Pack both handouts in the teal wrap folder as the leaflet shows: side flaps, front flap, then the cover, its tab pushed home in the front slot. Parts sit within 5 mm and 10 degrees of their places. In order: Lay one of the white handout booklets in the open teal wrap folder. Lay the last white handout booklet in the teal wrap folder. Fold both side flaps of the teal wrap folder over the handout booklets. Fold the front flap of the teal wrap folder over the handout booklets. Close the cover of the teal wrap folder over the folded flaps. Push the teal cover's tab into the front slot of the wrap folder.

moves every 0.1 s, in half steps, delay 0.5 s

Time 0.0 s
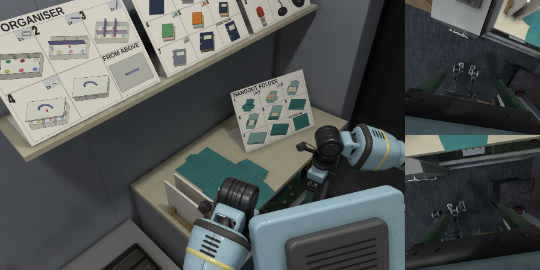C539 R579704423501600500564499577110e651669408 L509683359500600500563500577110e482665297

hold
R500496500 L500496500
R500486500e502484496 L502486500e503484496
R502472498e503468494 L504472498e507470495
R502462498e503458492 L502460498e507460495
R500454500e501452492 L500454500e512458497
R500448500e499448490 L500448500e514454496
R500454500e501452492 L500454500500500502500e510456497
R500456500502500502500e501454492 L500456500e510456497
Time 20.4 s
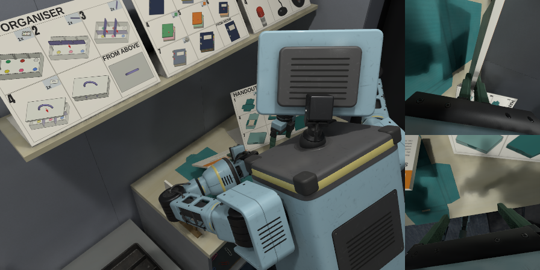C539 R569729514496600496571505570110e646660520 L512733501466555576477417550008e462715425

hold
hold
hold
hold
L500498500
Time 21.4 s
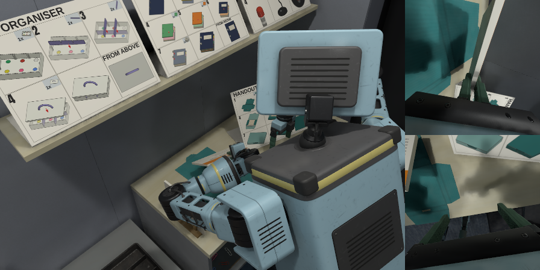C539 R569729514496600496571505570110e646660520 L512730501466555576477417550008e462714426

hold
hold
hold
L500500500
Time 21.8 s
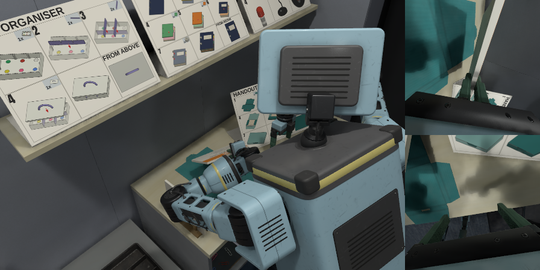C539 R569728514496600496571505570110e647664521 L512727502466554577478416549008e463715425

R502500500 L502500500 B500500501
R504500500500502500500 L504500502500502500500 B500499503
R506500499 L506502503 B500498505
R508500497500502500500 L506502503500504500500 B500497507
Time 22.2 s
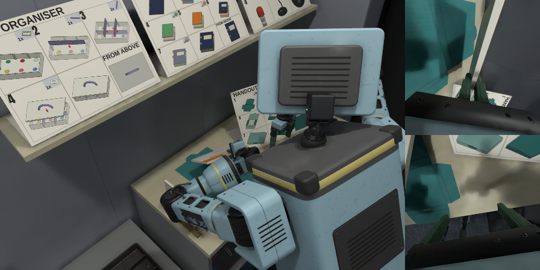C539 R569728514496600496571506570110e647661520 L512727502466554577478416549008e463715425

R510500497500504500500 L508502503 B500497509
R512500497500506500500 L511502505500504500500 B500496512
R514500496500506500500 L513504507500506500500 B500495514
R514500496500506498500 L515506506500508500500 B500494515
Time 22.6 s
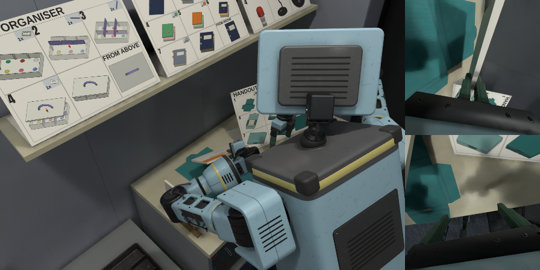C539 R569728514496600496571506570110e647661520 L512727502466554577478416549008e463715425

R516500496500506498500 L517508506498508500500 B500494516
R516500496500506500500 L517510506498508500500 B501494518
R518498496500508500500 L517510506498508498500 B501493520
R517498494500508500500 L517512506498508498500 B500492521
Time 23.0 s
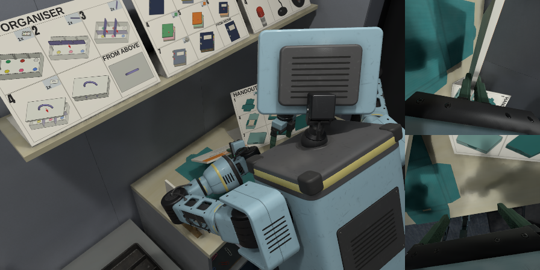C539 R569728514496600496572506570110e647661523 L512726502466553577478415548008e464715423

R519498494500508500500 L519512506498508498500 B500492522
R494498497500500500500 L496498497502500500500 B500500499
R480498500
hold
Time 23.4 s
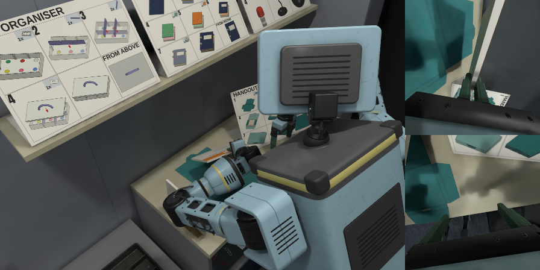C539 R569729514496600496571506570110e646662526 L512726502466553578479415548008e466715420

hold
L500508496498500500500
hold
hold
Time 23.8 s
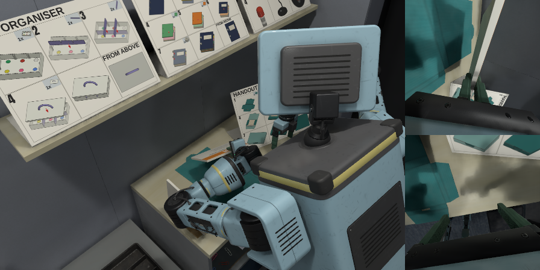C539 R570729514496600496572506569110e647662528 L511724502466552578478414547008e467715419

hold
hold
hold
L498500500500500500500
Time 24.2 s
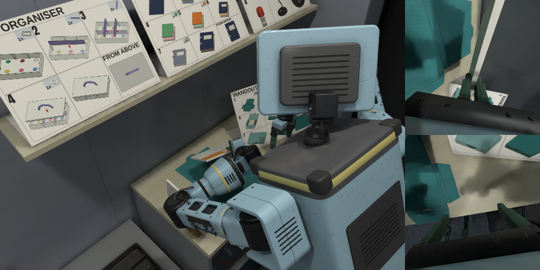C539 R569729514496600496572506569110e646662529 L511725503466552578479415547008e467715419

hold
hold
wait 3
Le490482503
Le483460510
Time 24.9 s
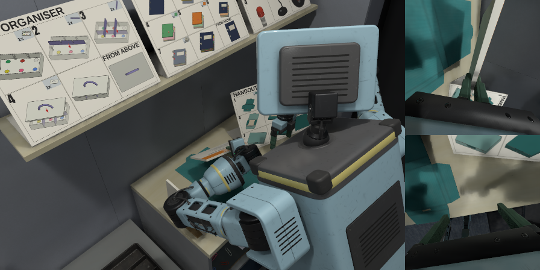C539 R569729514496600496572506569110e646662529 L511724503465552578478415547008e467715419

L498498500e481452512
Le487464508
hold
hold
hold
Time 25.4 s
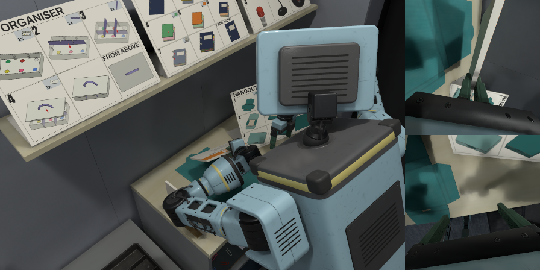C539 R569728514496600496572506569110e646662529 L511725503466552578478415547008e466713419

hold
B498498504
B491493516
B482485534
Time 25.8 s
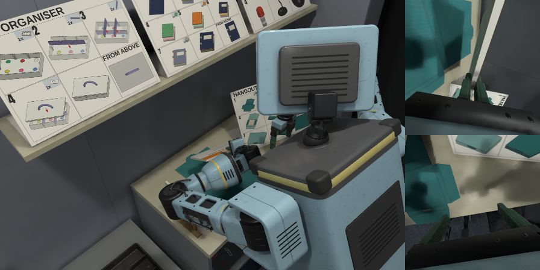C539 R569728514496600496572506569110e646662528 L511725503466552578478415547008e464706421

B474477550
B470472559
B469471561
B471475556
B477481544
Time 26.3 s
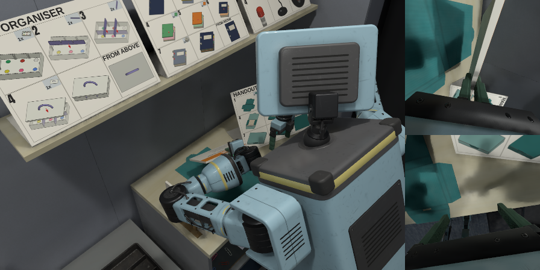C539 R568729513497600496569506572110e646662529 L510725500463552577477415547008e465706419

B487488526
hold
hold
hold
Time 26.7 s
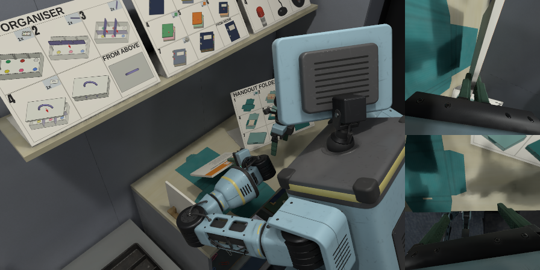C539 R566728506497600495556506583110e639662535 L512724483450552570469415542008e480706396

hold
hold
hold
hold
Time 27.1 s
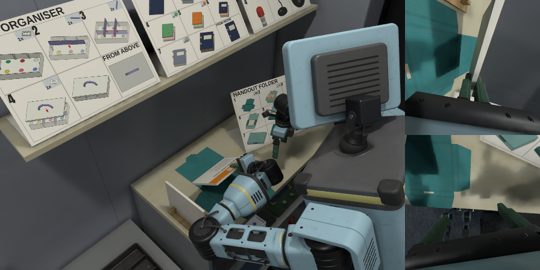C539 R566728503497600495550506586110e636662538 L513724477446552566467415540008e489706385

hold
hold
R509498521500514500460 L524520515508504501500e521540506
R515496541500530500460 L546540531514506502500e545580509
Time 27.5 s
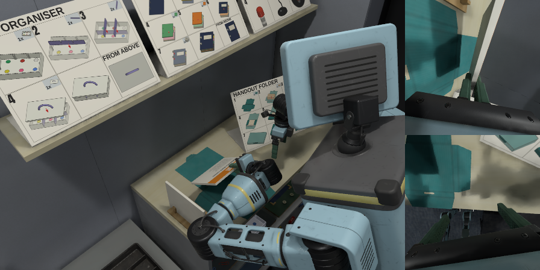C539 R565728503497600495550506586110e636662538 L512725477446552566467415540008e488706385

R518494550500536500460 L555550536519506504500e559594507
R518494546502534500460 L550544534519506504500e559582501
R511498527502520500465 L533530520e538550497
R503498510500508500500 L513510507504502502500e514518498
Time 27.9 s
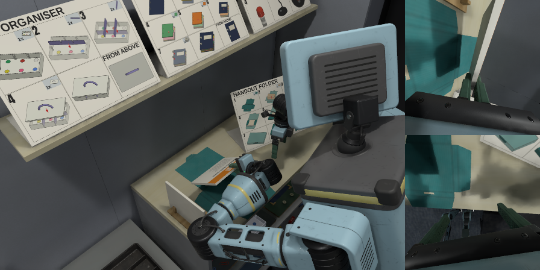C539 R566728503497600495551506586110e636662538 L512725477446551567467414539008e489706385

hold
hold
hold
hold
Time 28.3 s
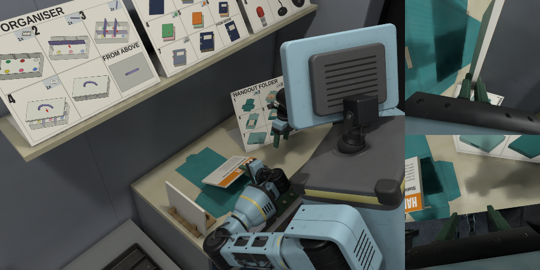C539 R569727513496600496571505570059e644663538 L523735484448542575470410530008e500723387

L500516498500500500500e510520487
L500536496e523538475
L501544494e529546470
L502540496e529542472
L502530498e526532479
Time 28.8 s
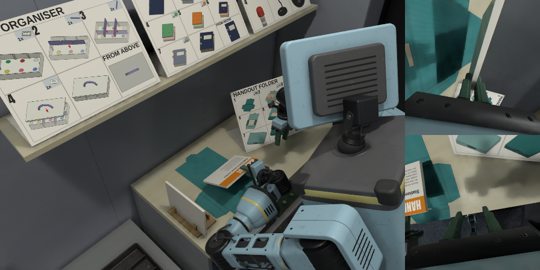C539 R569727514496600496572506569045e645663538 L524736484449541575470409530008e501726386

L500518500e518522486
L500514500e515516488
L500512500500500500516e515516490
L500504500500500498500e513514494
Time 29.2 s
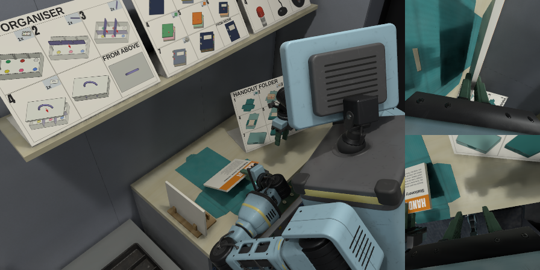C539 R569727514496600496572506569045e645663538 L524742484449542575470409530008e505732382

L500498502498500496540e512510497
L498498504495500495500e512508501
L496502502491500493522e512508503
R500502500 L498514500489500489500e520514502
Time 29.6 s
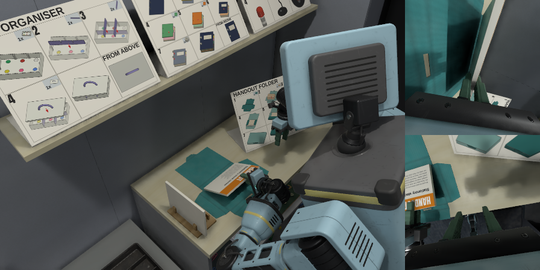C539 R569727514496600496572506569045e645663538 L524747484449542575470409530008e510738379

L502520498486500486505e528520499
L507524495484500484500e534522502
L509520493482500482500e533518506
L511512491484500482500e521510508
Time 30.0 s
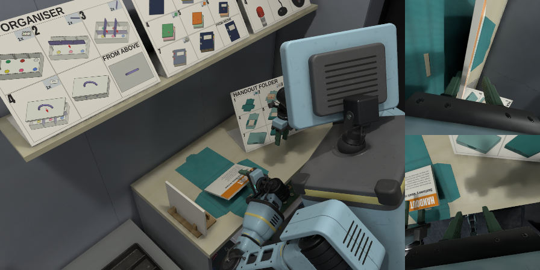C539 R569727514496600496572506569045e645663538 L524747484450544574468411531050e513740378

L511506489486500486500
L511504489489500489500
L511502489491500493500
L509500491
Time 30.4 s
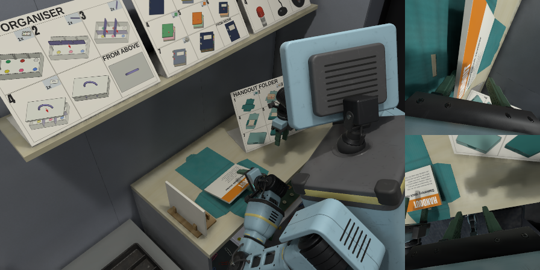C539 R569727514496600496572505569045e645663538 L524751484455557569459418540065e519744379

L509496491
L512478486
L518454484
L516426486504500503500e492488521
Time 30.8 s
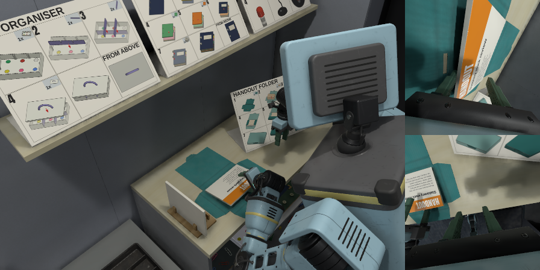C539 R569727514496600496572505569045e645663538 L526753481462568562451428549066e522745380

L511416489507500507500e487482528
L505444493505500505500e492486521
hold
hold
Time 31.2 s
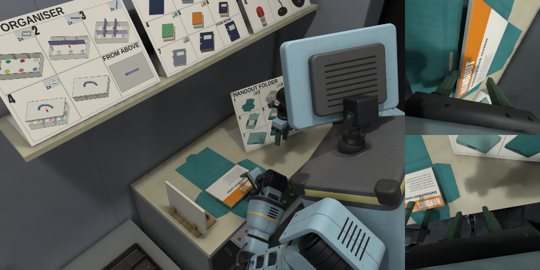C539 R569727514496600496572505569045e645663538 L529751479463570561450430550065e522745380

hold
L492514501489498493510
L486528502476496487500
L484534502472494483500
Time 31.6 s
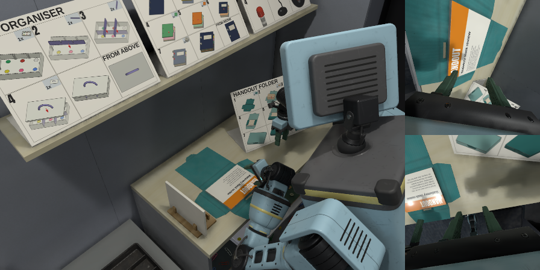C539 R569727514496600496572506569045e645663538 L531737476461567563452426548065e521743385

L484536500472494483500
L484536498472496483500e501488524
L484534498472496483500e499486524
L486532500472494483500e503486526
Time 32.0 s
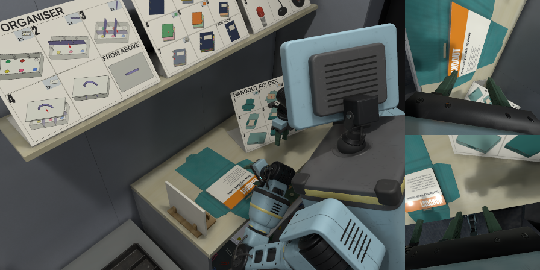C539 R569727514496600496572505569045e645663538 L531738476462569561450429550072e521742386

L486532500472494483500
L486532498472496483500
L486530498474496483500
L490524499485496490500
